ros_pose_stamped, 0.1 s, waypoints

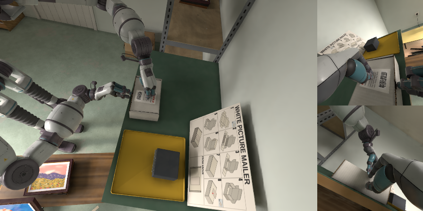R 625 52 903, 93 7 -37, 37 1 93, 6, tips 21 40 154, 23 78 155, 9 54 93. L 739 43 947, 10 -15 -98, -55 82 -18, 0, tips 19 -54 152, 25 -66 155, 9 -56 79. Base. Camera 776 -448 1692, 3 51 -86, 98 14 12
right_pose: {position: {x: 0.6253, y: 0.0525, z: 0.9030}, orientation: {x: 0.569, y: 0.603, z: 0.413, w: 0.378}}
right_gripper: {position: 0.0061}
right_thumb: {thumb_x: 0.0213, thumb_y: 0.0398, thumb_z: 0.1536}
right_index: {index_x: 0.0234, index_y: 0.0781, index_z: 0.1552}
right_middle: {middle_x: 0.0085, middle_y: 0.0544, middle_z: 0.0930}
left_pose: {position: {x: 0.7389, y: 0.0433, z: 0.9474}, orientation: {x: -0.290, y: 0.953, z: -0.086, w: 0.026}}
left_gripper: {position: 0.0000}
left_thumb: {thumb_x: 0.0191, thumb_y: -0.0541, thumb_z: 0.1522}
left_index: {index_x: 0.0252, index_y: -0.0658, index_z: 0.1547}
left_middle: {middle_x: 0.0088, middle_y: -0.0557, middle_z: 0.0786}
base: {forward: 0.0000, left: 0.0000, turn_left: 0.000}

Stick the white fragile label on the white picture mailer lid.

right_pose: {position: {x: 0.6274, y: 0.0522, z: 0.9011}, orientation: {x: 0.570, y: 0.605, z: 0.409, w: 0.376}}
right_gripper: {position: 0.0032}
right_thumb: {thumb_x: 0.0211, thumb_y: 0.0396, thumb_z: 0.1535}
right_index: {index_x: 0.0244, index_y: 0.0720, index_z: 0.1535}
right_middle: {middle_x: 0.0085, middle_y: 0.0548, middle_z: 0.0927}
left_pose: {position: {x: 0.6986, y: 0.0426, z: 0.9424}, orientation: {x: -0.292, y: 0.952, z: -0.089, w: 0.024}}
left_thumb: {thumb_x: 0.0267, thumb_y: -0.0892, thumb_z: 0.1343}
left_index: {index_x: 0.0322, index_y: -0.0304, index_z: 0.1358}
left_middle: {middle_x: 0.0088, middle_y: -0.0553, middle_z: 0.0784}
base: {forward: 0.0002, left: -0.0006, turn_left: 0.000}
